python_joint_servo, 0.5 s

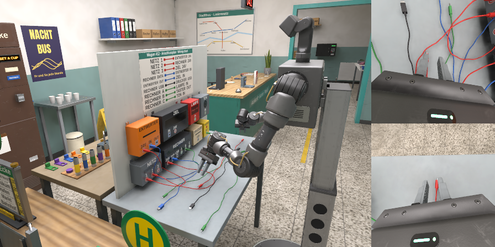R joints 12 41 -40 98 37 -98 75, 456 -493 930, 14 -59 -80, -97 -23 0, 24. L joints 17 12 -31 97 -47 -111 141, 482 232 927, 29 48 -83, 91 -40 9, 24. Torso joints 934. Base. Camera -39 1341 1622, 46 -83 -32, -88 -47 -3
right.servo_j([0.211, 0.712, -0.691, 1.713, 0.644, -1.710, 1.314])
right.gripper.move(0.024)
left.servo_j([0.299, 0.215, -0.542, 1.697, -0.828, -1.930, 2.465])
left.gripper.move(0.024)
torso.move(0.934)
base.move(0.000, 0.000, 0.000)

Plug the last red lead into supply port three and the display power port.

right.servo_j([0.238, 0.647, -0.708, 1.568, 0.670, -1.699, 1.394])
left.servo_j([0.371, 0.180, -0.647, 1.487, -0.664, -1.993, 2.529])
base.move(0.000, 0.000, -0.001)
